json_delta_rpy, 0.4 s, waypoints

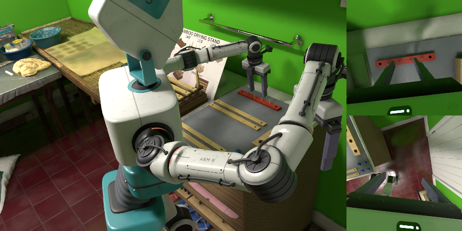R 439 -301 318, 0 0 -100, 0 -100 0, 128. L 635 397 65, 13 6 -99, 40 -91 0, 67. Base. Camera 1 -882 923, 13 82 -56, 96 -24 -13

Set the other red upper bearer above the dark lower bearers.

{"right": {"position": {"x": 0.1, "y": -0.1, "z": 0.1}}, "left": {"position": {"x": 0.8, "y": -0.2, "z": -27.5}}}
